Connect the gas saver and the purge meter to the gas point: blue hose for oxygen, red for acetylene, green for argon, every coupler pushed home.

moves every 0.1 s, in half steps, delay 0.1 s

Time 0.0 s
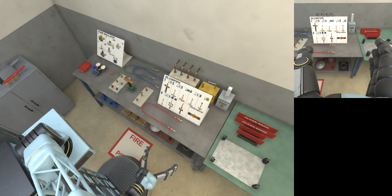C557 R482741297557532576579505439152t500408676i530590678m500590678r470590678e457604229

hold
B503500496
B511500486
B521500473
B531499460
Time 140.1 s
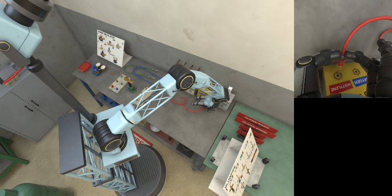C557 R577822420470593521418464544004t500485658i530595677m500511660r470593677e520673387

R508500507
R505500510
R507500511
R509500512
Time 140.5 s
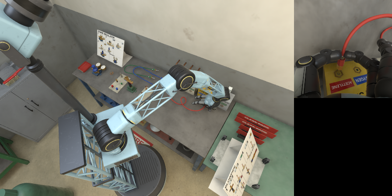C557 R578822422470593521418464544004t500485658i530595677m500511660r470593677e520674388

R507498509
hold
hold
hold
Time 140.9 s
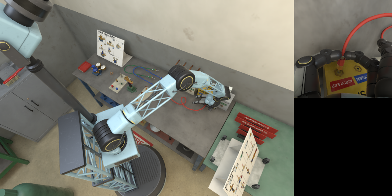C557 R579822423470593521418464544004t500485658i530595677m500511660r470593677e520675388

R508500510503504499500t500520487i500499500m500468477
R513498517504510500500t500517489i500498500m500473481r500499500
R515498521503514499500t500514492i500498501m500477486
R515498518503514499500t500510494m500482490
R517496522t500509495m500484491
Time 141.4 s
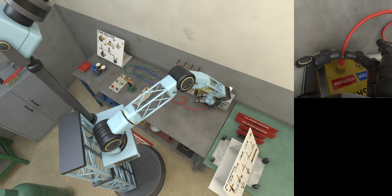C557 R580823425472593524421463549004t500485658i530593677m500512660r470592677e521676388

R518498525t500508495i500501499m500485492r500501500
R514500523501500498500t500507496m500486493
R512498519m500487493r500501500
Rt500506497m500488494
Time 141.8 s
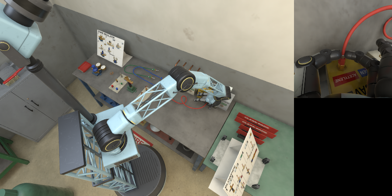C557 R582822427473593526422463551005t500484658i530593677m500512661r470593677e521677388

Rr500501500
R502498508
R499498502m500489495
R498500496
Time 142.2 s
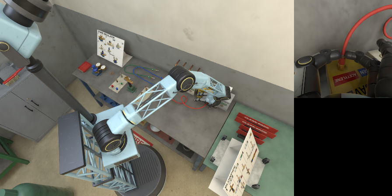C557 R582822427474593527423463551006t500484658i530594676m500513661r470595677e521676388

R495500492t500506497
hold
hold
R497500498i500501500r500500499
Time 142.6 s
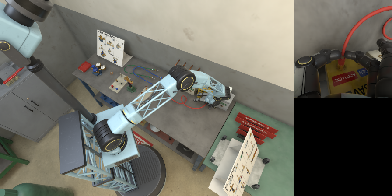C557 R582822427474593527422463551006t500484658i530594676m500513661r470595677e521675388

R499496497t500502498i500509496m500494496r500508496
R503482490t500496499i500520489m500504498r500520489
R506464483t500491501i500522486m500510499r500527483e500468484
R508450479t500491500i500521485m500512500r500521485
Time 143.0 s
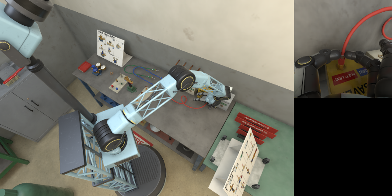C557 R582821426473593526422463551007t500483658i530603672m500513660r470604672e521675388

R508450479t500494500m500508501r500510492
R509454482r500504496
R505462484r500502498
R503476490i500501499r500502498
